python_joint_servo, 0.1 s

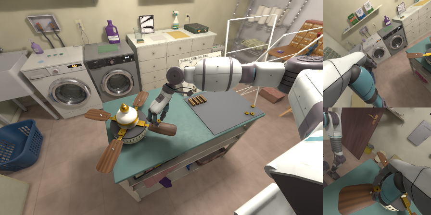R joints 92 64 -92 114 113 -58 -64, 532 -196 158, 1 2 -100, -21 98 1, 17, tips 21 40 153, 34 77 154, 8 78 154. L joints 13 84 46 125 89 -98 31, 455 478 558, 0 0 -100, -100 0 0, 119, tips 21 14 152, 30 -130 154, 6 -130 154. Torso joints 530. Base. Head -25 46. Camera 150 -33 686, 63 -29 -72, -42 -91 0
right.servo_j([1.608, 1.108, -1.606, 1.981, 1.964, -1.012, -1.122])
right.gripper.move(0.017)
right.move_thumb(0.021, 0.040, 0.153)
right.move_index(0.034, 0.077, 0.154)
right.move_middle(0.008, 0.078, 0.154)
left.servo_j([0.231, 1.462, 0.796, 2.180, 1.562, -1.707, 0.533])
left.gripper.move(0.119)
left.move_thumb(0.021, 0.014, 0.152)
left.move_index(0.030, -0.130, 0.154)
left.move_middle(0.006, -0.130, 0.154)
torso.move(0.530)
base.move(0.000, 0.000, 0.000)
head.move(-0.437, 0.804)

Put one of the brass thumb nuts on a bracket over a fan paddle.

right.servo_j([1.586, 1.096, -1.605, 1.968, 1.968, -1.010, -1.157])
right.gripper.move(0.002)
right.move_thumb(0.022, 0.049, 0.151)
right.move_index(0.033, 0.072, 0.153)
right.move_middle(0.008, 0.074, 0.153)
left.servo_j([0.232, 1.461, 0.796, 2.180, 1.562, -1.707, 0.534])
head.move(-0.436, 0.804)
